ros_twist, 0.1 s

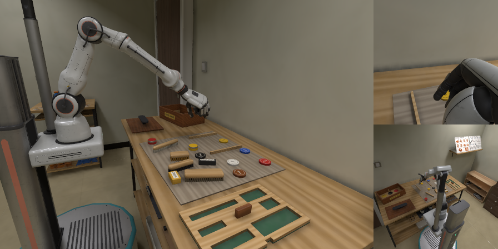R 732 -70 159, 24 35 -90, 82 -57 0, 38, tips 21 25 176, 22 107 178, 9 62 105, -14 57 94, -30 55 85. Base. Camera 203 -1056 440, 40 87 -29, 91 -41 1

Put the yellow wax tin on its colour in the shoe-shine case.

twist: {linear: {x: -0.113, y: -0.169, z: -0.060}, angular: {x: 0.02, y: -0.01, z: -0.01}}
gripper: {position: 0.038}
thumb: {thumb_x: 0.000, thumb_y: 0.000, thumb_z: 0.000}
index: {index_x: 0.000, index_y: 0.000, index_z: 0.000}
middle: {middle_x: 0.000, middle_y: 0.000, middle_z: 0.000}
ring: {ring_x: 0.000, ring_y: 0.000, ring_z: 0.000}
little: {little_x: 0.000, little_y: 0.000, little_z: 0.000}
cmd_vel: {linear: {x: 0.000, y: 0.000}, angular: {z: 0.00}}
